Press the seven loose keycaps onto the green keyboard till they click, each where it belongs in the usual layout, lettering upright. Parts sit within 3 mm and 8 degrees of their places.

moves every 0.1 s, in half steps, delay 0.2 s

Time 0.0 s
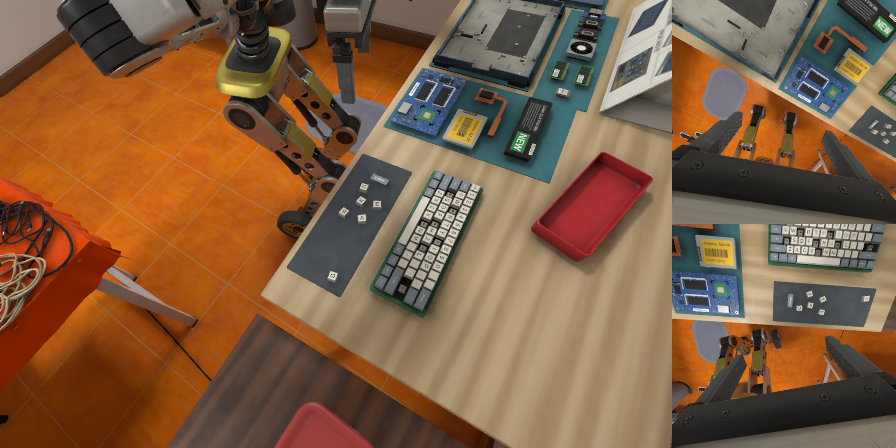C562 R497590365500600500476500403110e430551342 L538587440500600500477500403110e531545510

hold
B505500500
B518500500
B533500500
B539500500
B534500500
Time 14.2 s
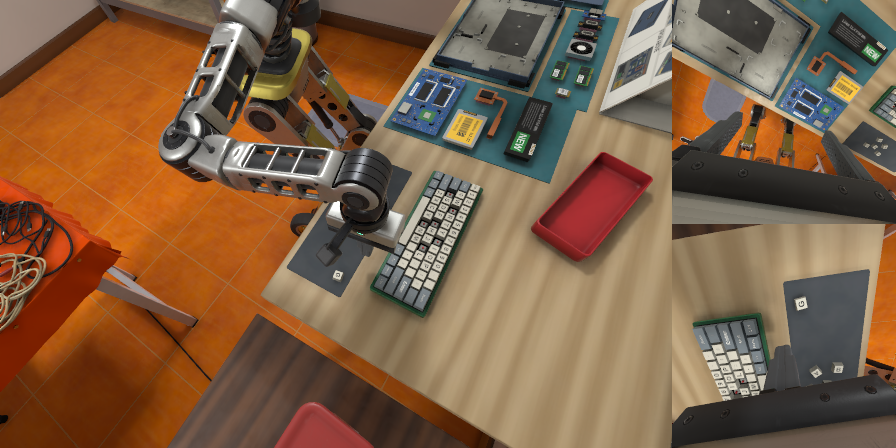C562 R499639309499600499409499542000e432596337 L554587436500600500477500403110e547545506

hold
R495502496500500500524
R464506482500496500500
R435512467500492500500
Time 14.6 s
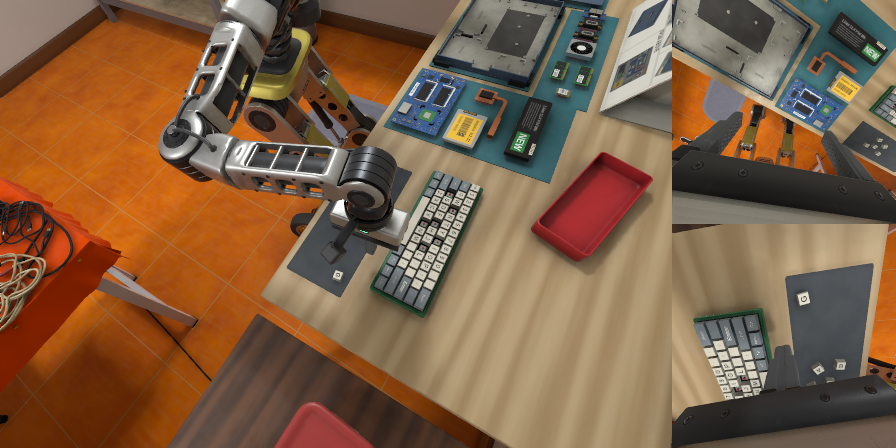C562 R499640309500600500410500543000e433595336 L554587436500600500477500403110e547545506

R427516463502492499500
R437514467500494500500
R464510482
R488506494
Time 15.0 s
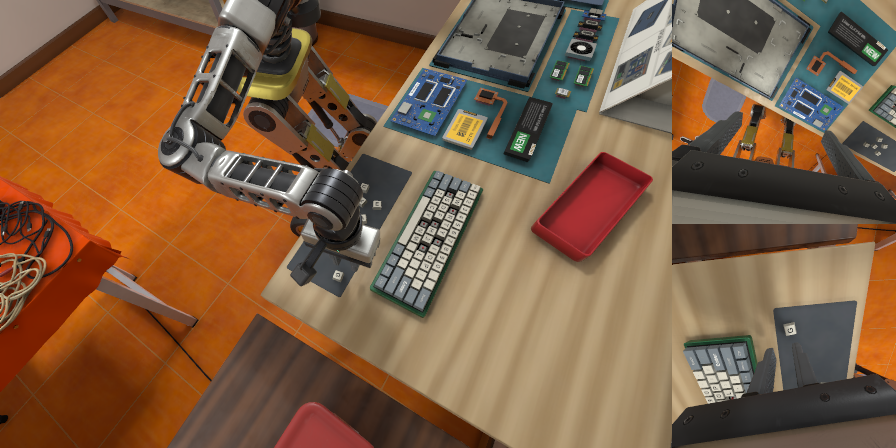C562 R486642303501600500408500538024e428601340 L554587436500600500477500403110e547545506

hold
hold
R500500500500498500500
hold
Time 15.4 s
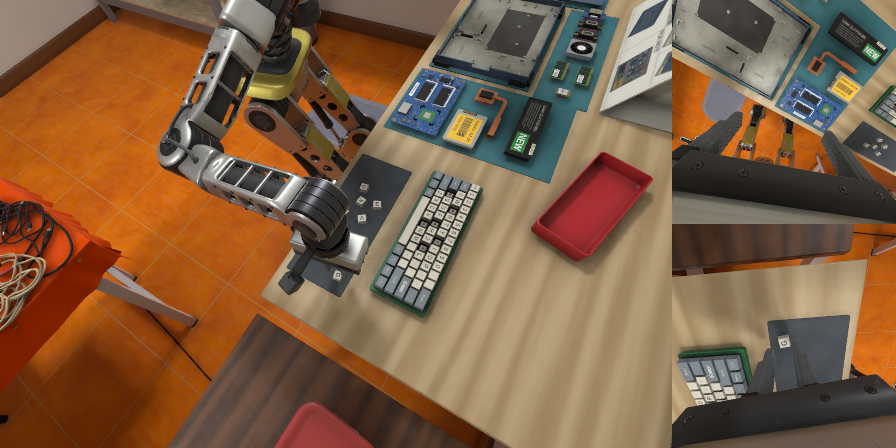C562 R484643301500600500407500538024e425603342 L554587436500600500477500403110e547545506

hold
R499520498500502500500
R498536497
R498536497
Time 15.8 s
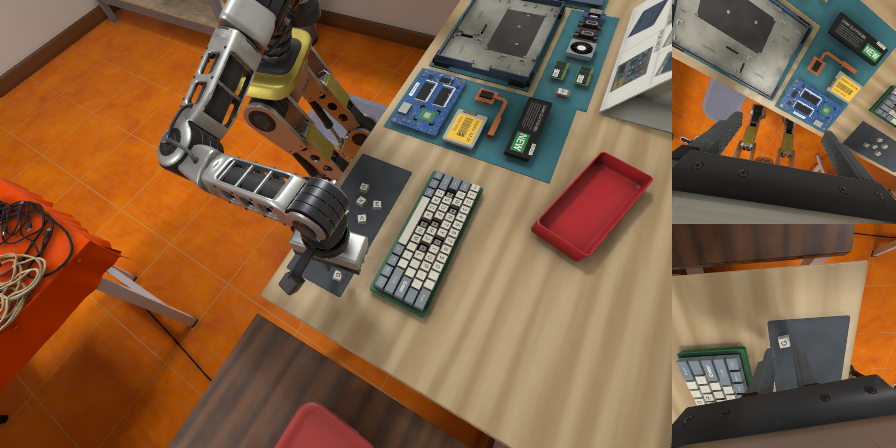C562 R484643301500600500407500537024e425603342 L554587436500600500477500403110e547545506

R500526500500500500497
R500516500
R500510500
hold
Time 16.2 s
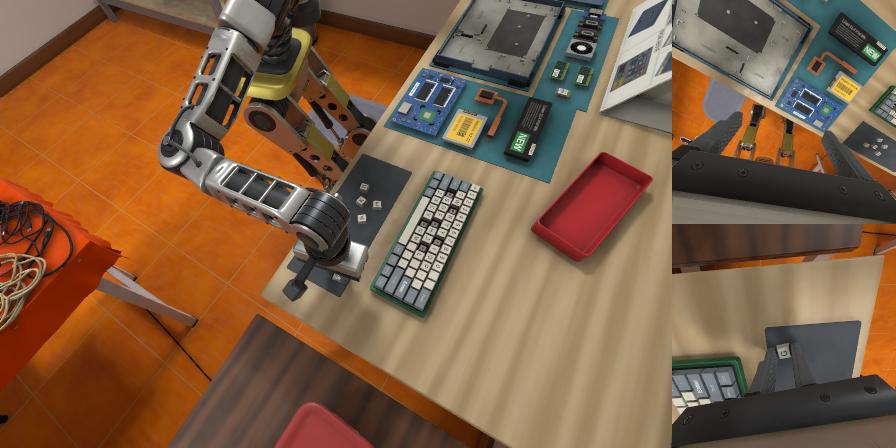C562 R483650301500600500407500537021e425604342 L554587436500600500477500403110e547545506

hold
R500498500500500500494
hold
hold
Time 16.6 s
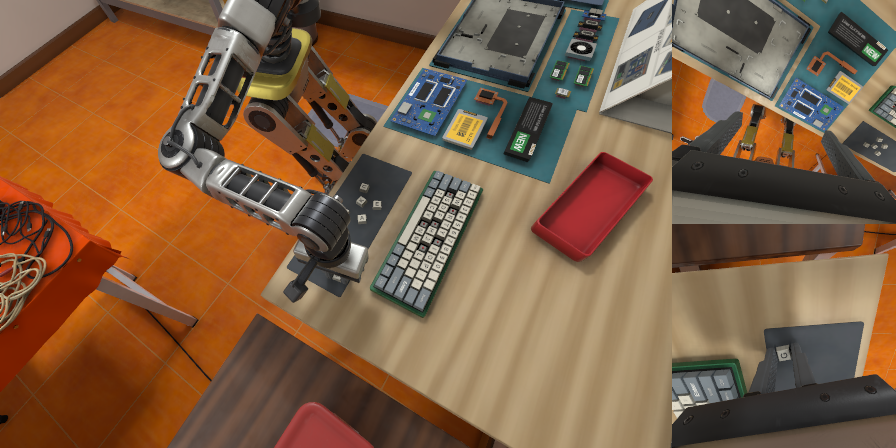C562 R483651301500600500407500537021e425605342 L554587436500600500477500403110e547545506

R500502500500500500492
R500502500500500500492
R500504500500500500492
hold
